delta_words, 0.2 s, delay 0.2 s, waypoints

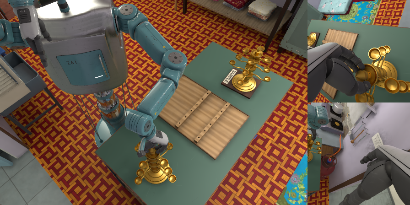R -378 484 527, 0 100 0, 15 0 -99, 72, tips 15 -12 123, 15 105 124, 6 43 74. L -60 837 317, -36 93 -10, -89 -37 -26, 30, tips 16 -24 124, 24 -69 125, 7 -69 125. Base. Camera 1939, -5 84 54, 100 7 0

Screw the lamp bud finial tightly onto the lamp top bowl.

R right 0 tipaway 0 open 1t500500500i500500500m500501499 L right 0 tipaway 0 close 8t500496500i500505500m500504500 B500500500
